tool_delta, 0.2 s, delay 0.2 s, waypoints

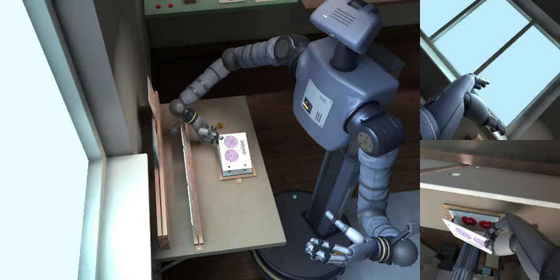R 21 1230 1081, 92 6 -38, 1 99 16, 0, tips 15 41 124, 23 55 125, 6 54 125, -10 42 56, -22 42 51. L 262 869 463, -81 -13 58, 54 26 80, 96, tips 15 12 123, 21 -106 124, 4 -106 125, -13 -107 122, -28 -104 102. Camera 1313, -1 75 66, 100 2 0

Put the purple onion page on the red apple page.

R501515501500500500500t501514495i499493497m500495498r500501500l501499501 L500499500500500500500
